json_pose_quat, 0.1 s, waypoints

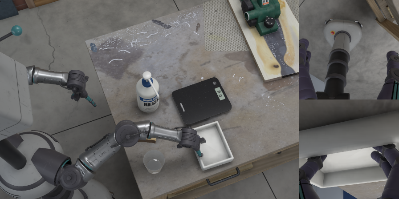R 352 -543 35, 24 -27 -93, 81 59 4, 50, tips 0 -31 95, 8 30 96, -8 30 97. L 323 -43 101, 0 0 -100, 0 -100 0, 83, tips 0 50 96, 8 -49 97, -8 -49 97. Camera -175 -587 1519, 39 19 -90, 41 -91 -2
{"right": {"position": [0.352, -0.543, 0.035], "rotation": [0.172, 0.449, 0.874, -0.068], "gripper": 0.050, "thumb": [0.000, -0.031, 0.095], "index": [0.008, 0.030, 0.096], "middle": [-0.008, 0.030, 0.097]}, "left": {"position": [0.323, -0.043, 0.101], "rotation": [0.000, 1.000, 0.001, 0.000], "gripper": 0.083, "thumb": [0.000, 0.050, 0.096], "index": [0.008, -0.049, 0.097], "middle": [-0.008, -0.049, 0.097]}}

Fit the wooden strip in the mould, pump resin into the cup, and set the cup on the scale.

{"right": {"position": [0.327, -0.516, 0.029], "rotation": [0.072, 0.459, 0.885, -0.026], "gripper": 0.051, "thumb": [0.000, -0.032, 0.096], "index": [0.008, 0.030, 0.097]}}
